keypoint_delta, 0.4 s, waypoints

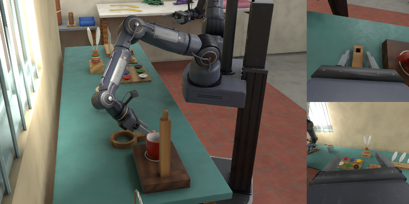R 95 436 2068, -87 7 -49, -49 -6 87, 110. L -27 680 1162, 69 69 20, 29 0 -96, 50. Base. Camera 714, 0 43 90, 100 0 0

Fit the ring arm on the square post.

R500500500500500500500500500 L506512501499501505502501495 B500500500
